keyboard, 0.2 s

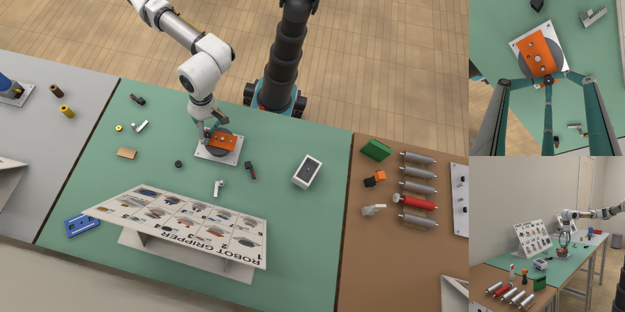R -73 802 421, 0 100 1, -94 0 -34, 17, tips 0 -13 198, 22 4 199, -6 8 198. Base. Camera 875, 2 92 39, 100 -2 0

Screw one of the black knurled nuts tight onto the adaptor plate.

> r1 e2 x4 index -1 1 -1 middle -1 -1 0
